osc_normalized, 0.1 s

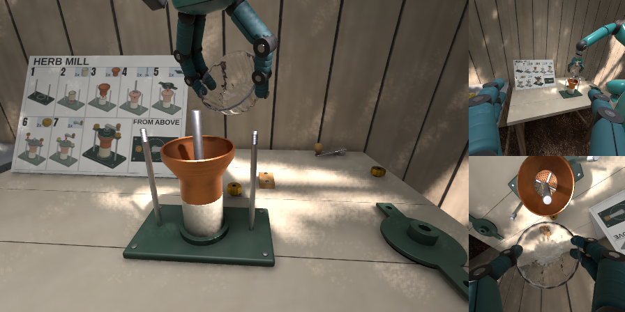R 463 -168 214, 18 -32 -93, 87 49 0, 77, tips 0 -48 145, 12 46 147, -12 45 146. L 248 440 375, 68 -72 -11, -73 -69 0, 126, tips 0 75 145, 12 -74 147, -12 -74 147. Base. Head -26 23. Camera 190 -41 234, 83 -41 -39, -44 -90 0

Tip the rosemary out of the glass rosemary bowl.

[0.012, -0.020, 0.009, 0.150, 0.085, 0.001, 0.02, 0.000, 0.000, 0.000, 0.000, 0.000, 0.000, 0.000, 0.000, 0.000, 0.000, 0.000, 0.000, 0.000, 0.000, 0.000, -1.00, 0.000, 0.000, 0.000, 0.000, 0.000, 0.000, 0.000, 0.000, 0.000, 0.000, 0.000, 0.000, 0.000, 0.000]
